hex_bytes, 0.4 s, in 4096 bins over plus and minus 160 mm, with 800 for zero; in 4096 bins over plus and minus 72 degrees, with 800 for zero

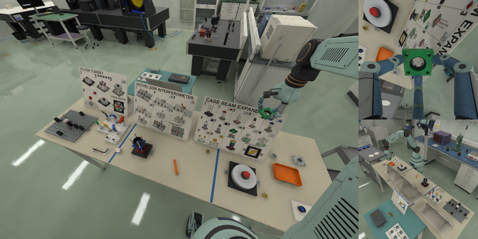R 419 406 375, 2 100 0, 31 -1 95, 51, tips 0 -39 146, 33 19 146, -21 12 145. Base. Camera 699, 0 78 63, 100 0 0

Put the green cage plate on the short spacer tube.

CDE61A81580680F6C7BE4800800800800800800800800800800800800
